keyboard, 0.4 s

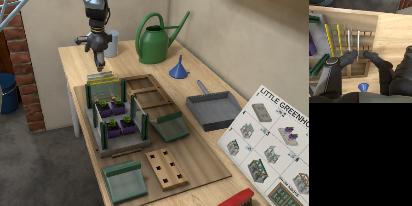R -228 617 1171, -5 99 11, -39 -12 91, 13, tips 0 -19 176, 30 125 157, 0 17 178, -30 124 157. Base. Camera 787, 4 57 82, 100 -6 0

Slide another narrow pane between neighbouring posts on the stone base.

> f26 w2
